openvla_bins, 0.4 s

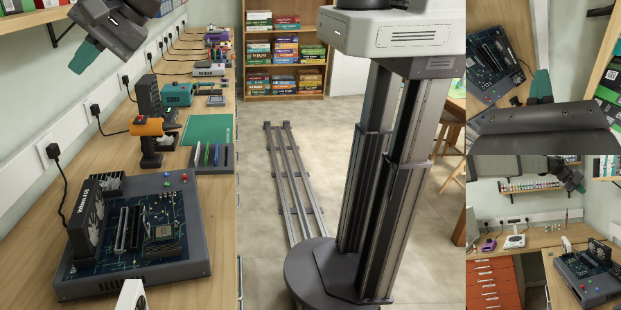R -231 -140 490, -70 68 23, -69 -56 -46, 0. Camera 555, -3 -87 -49

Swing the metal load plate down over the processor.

129 152 142 128 128 128 0
